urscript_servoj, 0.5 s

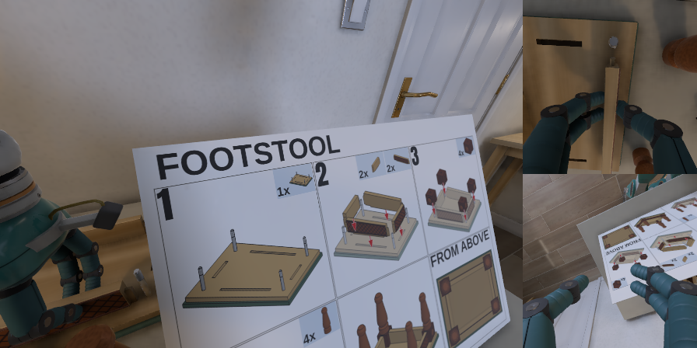R joints 88 90 -54 119 112 -101 -36, 354 -302 1112, 0 -1 -100, 0 100 -1, 51, tips 0 -35 145, 12 33 146, -12 33 146. L joints 67 71 -81 129 -111 74 -81, 320 236 822, 2 3 -100, -93 -38 -3, 8, tips 0 13 145, 12 -12 146, -12 -12 146. Torso joints 484. Base. Head 0 28. Camera 199 0 1067, 88 0 -47, 0 -100 0
servoj([1.5319, 1.5621, -0.9406, 2.0793, 1.9509, -1.7700, -0.6274]) # right
rq_move(151) # right
set_thumb([0.000, -0.035, 0.145]) # right
set_index([0.012, 0.033, 0.146]) # right
set_middle([-0.012, 0.033, 0.146]) # right
servoj([1.1648, 1.2344, -1.4096, 2.2578, -1.9425, 1.2944, -1.4192]) # left
rq_move(238) # left
set_thumb([0.000, 0.013, 0.145]) # left
set_index([0.012, -0.012, 0.146]) # left
set_middle([-0.012, -0.012, 0.146]) # left
set_torso([0.484])
set_base([0.000, 0.000, 0.0000])
set_head([0.0007, 0.4891])

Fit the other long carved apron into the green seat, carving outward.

rq_move(152) # right
set_index([0.012, 0.034, 0.146]) # right
set_middle([-0.012, 0.034, 0.146]) # right
servoj([1.1657, 1.2348, -1.4089, 2.2578, -1.9403, 1.2955, -1.4195]) # left
rq_move(223) # left
set_thumb([0.000, 0.017, 0.145]) # left
set_index([0.012, -0.016, 0.146]) # left
set_middle([-0.012, -0.017, 0.147]) # left
